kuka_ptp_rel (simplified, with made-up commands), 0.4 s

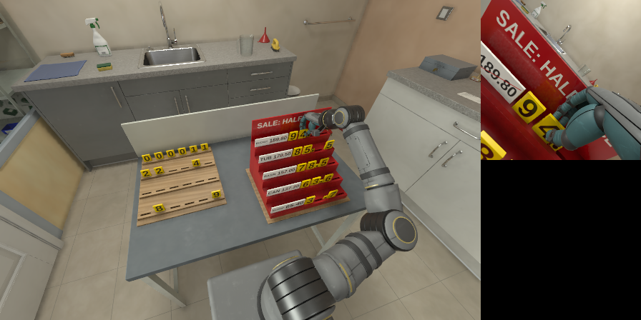R joints 86 92 116 84 -90 64 -5, 538 -287 231, 25 1 -97, 97 3 25, 16, tips 12 25 105, 18 54 105, 3 54 105. Torso joints 506. Base. Head -17 46. Camera 17 135 700, 67 -20 -72, -28 -96 0

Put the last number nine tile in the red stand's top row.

PTP_REL {A1 1.73, A2 -2.52, A3 0.67, A4 6.29, A5 -0.37, A6 1.37, A7 6.78}
GRIP(16.9)
SET_torso({t1 -1.1})
